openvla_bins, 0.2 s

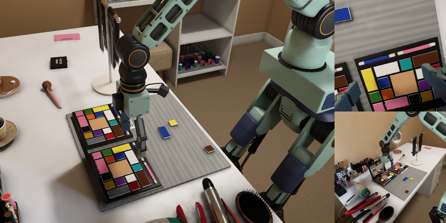R -98 82 929, -6 79 61, 43 57 -70, 110. Base. Camera 732, 5 -79 -61

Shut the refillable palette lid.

138 118 105 128 128 127 203 128 128 128
